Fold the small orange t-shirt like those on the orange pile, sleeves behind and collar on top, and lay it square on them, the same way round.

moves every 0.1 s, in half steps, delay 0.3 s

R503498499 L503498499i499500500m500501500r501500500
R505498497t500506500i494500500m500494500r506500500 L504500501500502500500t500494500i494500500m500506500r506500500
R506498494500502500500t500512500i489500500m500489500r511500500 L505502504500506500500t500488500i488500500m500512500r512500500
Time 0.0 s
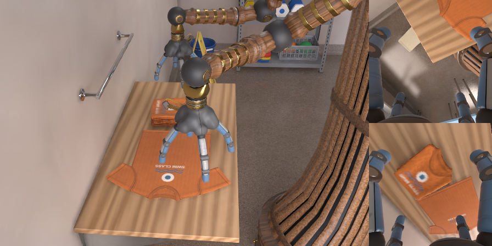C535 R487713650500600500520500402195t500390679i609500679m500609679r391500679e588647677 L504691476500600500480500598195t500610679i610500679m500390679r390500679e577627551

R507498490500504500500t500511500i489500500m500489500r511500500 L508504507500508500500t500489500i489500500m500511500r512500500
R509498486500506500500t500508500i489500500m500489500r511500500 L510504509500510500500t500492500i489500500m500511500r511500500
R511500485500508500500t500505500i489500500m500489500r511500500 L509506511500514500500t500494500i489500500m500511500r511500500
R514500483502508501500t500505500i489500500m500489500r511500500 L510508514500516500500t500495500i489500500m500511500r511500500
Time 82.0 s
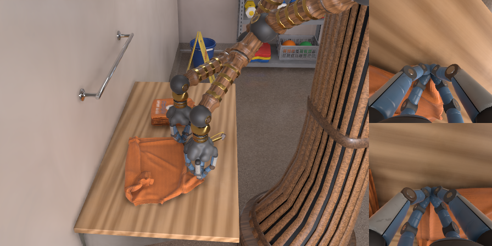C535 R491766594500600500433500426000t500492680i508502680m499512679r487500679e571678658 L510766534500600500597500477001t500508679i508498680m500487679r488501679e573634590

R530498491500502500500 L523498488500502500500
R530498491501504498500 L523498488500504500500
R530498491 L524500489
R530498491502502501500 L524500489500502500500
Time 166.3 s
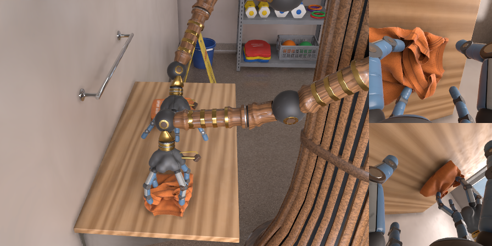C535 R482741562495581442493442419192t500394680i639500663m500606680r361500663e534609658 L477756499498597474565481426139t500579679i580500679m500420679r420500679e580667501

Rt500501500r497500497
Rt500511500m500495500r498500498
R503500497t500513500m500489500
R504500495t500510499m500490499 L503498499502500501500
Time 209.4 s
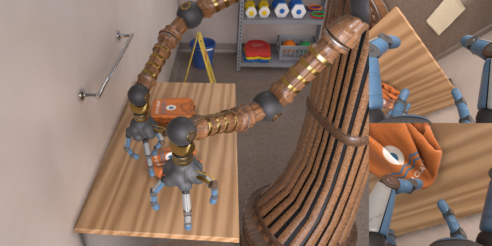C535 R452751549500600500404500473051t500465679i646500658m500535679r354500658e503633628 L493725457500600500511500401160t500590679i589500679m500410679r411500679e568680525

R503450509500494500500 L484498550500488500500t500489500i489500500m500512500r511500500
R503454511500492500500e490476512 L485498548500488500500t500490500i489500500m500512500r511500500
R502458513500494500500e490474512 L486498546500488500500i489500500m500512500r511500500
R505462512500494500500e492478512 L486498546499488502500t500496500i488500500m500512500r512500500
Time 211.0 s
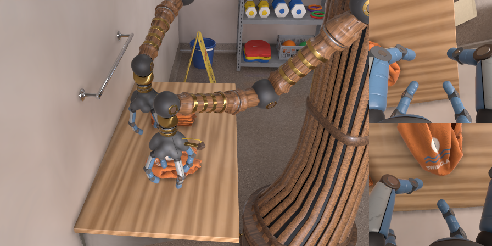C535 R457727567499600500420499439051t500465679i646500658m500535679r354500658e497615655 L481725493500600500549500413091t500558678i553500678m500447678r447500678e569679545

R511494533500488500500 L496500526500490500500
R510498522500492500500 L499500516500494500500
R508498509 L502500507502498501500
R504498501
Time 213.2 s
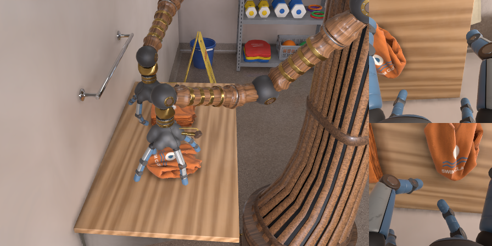C535 R460726577500600499430500429051t500465679i646500658m500535679r354500658e499613665 L479725503500600500558500418193t500606680i635500665m500394680r366500667e570678550

Lt500499500
Rt500505500m500496500 L503500499t500492500m500506500
R503500499500498500500 L502500501t500487500m500512500
R503500499500494500500m500495500e497502489 L502502501500502500500t500489500m500512500
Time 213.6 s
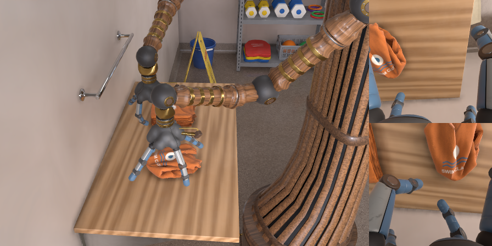C535 R460726577500600499430500429050t500465679i646500658m500535679r354500658e499613665 L479725503500600500558500418195t500610679i645500658m500391679r355500658e570678550

R504502499500494500500t500504498i499500501m500494498r501500501e499502491 L501502503502504501500t500492500m500512500
R503502499499494502500t500501500i500500499m500499500r500500499e500506494 L501504504502504501500t500494500m500512500
R503504497497492501500r500500499e499504496 L501504504502504501500t500495500m500512500
R503506497497490501500t500499501m500501501r499500499 L500506506502506501500t500494500m500512500e491494503
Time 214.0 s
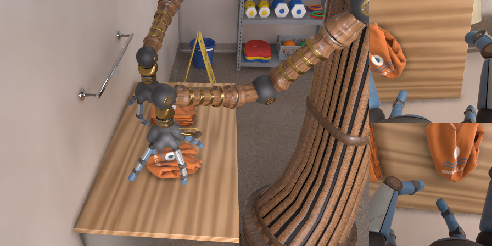C535 R460726578500600499432500427039t500471678i646500658m500530678r354500658e499613665 L478726504500600500556500417172t500597679i646500657m500405679r355500658e570678550

R503506499497488501500i505500496 L498506506502506501500t500493500m500512500
R503506499498488499500i505500496 L498506508502506501500t500492499m500512500
R503508499498486499500 L500508508504508501500t500492500m500512500
R503508497497484501500 L499510510504508501500t500492500m500512500
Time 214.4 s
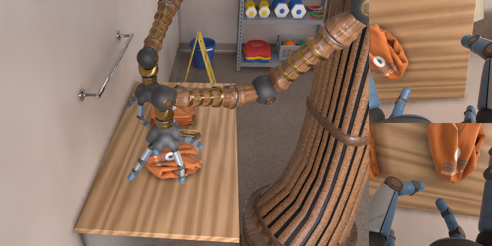C535 R460728577499600498438498422040t500471679i642500661m500530679r353500657e499613666 L478727505500600502553502415148t500588679i646500657m500421679r355500658e570678551

R503508499496484501500 L497510510504508501500t500491500m500512500
R503510499496484501500 L497510510503510503500t500491500m500512500
R503510499497484501500 L498510512503510503500t500491500m500512500
R503510499497484501500 L498510512504508501500t500490500m500512500
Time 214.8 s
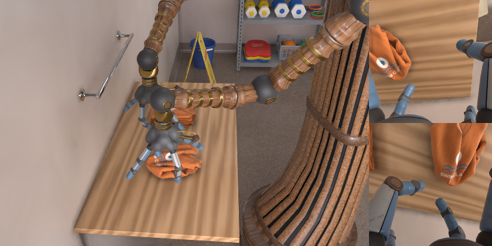C535 R460730577500600495447496415040t500471679i646500658m500530679r354500657e500615666 L477730508500600504548504412122t500577679i646500657m500435679r355500658e570678550

R503510497496484501500 L497510510504508501500t500488500m500512500
R503510497496484501500 L497510510504510501500t500488500m500512500
R503508499497484501500 L499510510504510501500t500488500m500512500
R503508499497484501500 L499510510504508501500t500488500m500512500
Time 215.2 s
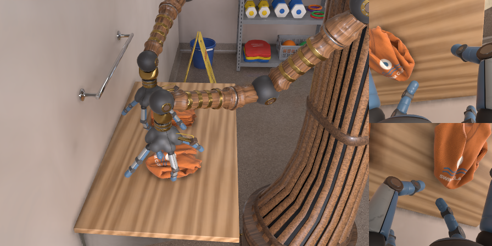C535 R460733577501600492459493409040t500471679i646500657m500530679r354500657e500618667 L475733511499600507541507409090t500562679i646500657m500452679r355500658e570678550

R504510499496484501500 L499510510504508501500t500487500m500513500
R504510499496484501500e501508496 L496510511504510501500t500487500m500506500
R503510499497484501500 L496510511504510501500t500487500m500505500
R501510496497484501500 L496510511503510503500t500487500
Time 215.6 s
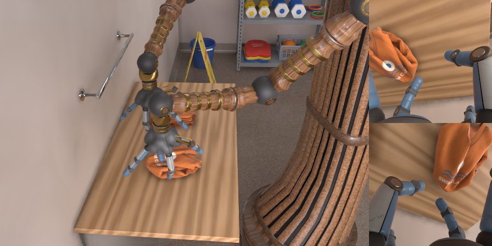C535 R460735577501599490471491405040t500471679i646500657m500530679r354500657e501620668 L474735513499600510534509406059t500546679i646500657m500467679r355500658e570679549

R503510497496484501500 L497510510501508503500t500497499i500500501m500507498r500500499
R503508499496484501500 L499510510502508501500t500492496i497500503m500516493r502500502
R503508499497484501500 L498508512504510501500t500498499i500500501m500502499r498500498
R503508499497484501500 L496510511504510501500t500493498i497500503m500505497r499500499
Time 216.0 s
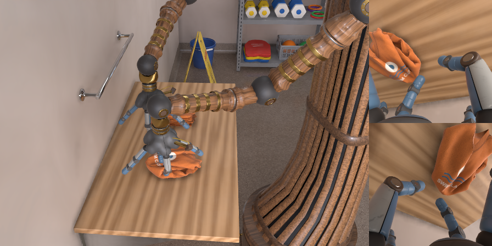C535 R460738576502599487483488402040t500471679i646500657m500530679r354500657e501621668 L473738516499599511527511404042t500534678i646500657m500472678r357500660e570679549

R503510497496484501500 L497510510504508501500t500490496i493500506m500509495r503500502
R503510497496484501500 L498510508504508501500i490500508m500512494r507500506
R503510497497484501500 L499510510504508501500t500505504i503500497m500489505r494500495
R503510499497482501500e499506489 L499510510504510501500m500485507r490500491
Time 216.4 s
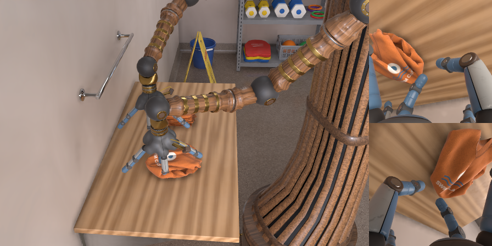C535 R460741576504599485496485401040t500471679i646500657m500530679r354500657e502624669 L472740519499599514520514403020t500523674i641500662m500483673r362500664e569678548

R503510499497482501500e502510492 L497510510504510501500t500507504r492500493
R501508498496484501500e502514492 L497510510504508501500i503500497r496500496
R503510499496484501500 L496510511503508503500r496500496
R503510499497484501500 L498510512503510503500
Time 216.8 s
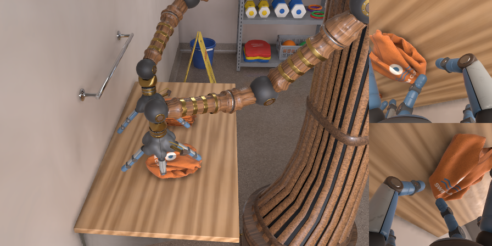C535 R460743576505598483509483402040t500471679i646500657m500530679r354500657e503625668 L470743521500599517513517402039t500530679i645500658m500472678r357500660e568678548

R503508497497484501500 L498510512504510501500r495500496
R503508497496484501500 L497508510504508501500
R503510499496484501500 L497510510504508501500r498500498
R503510499497484501500 L497510510504508501500
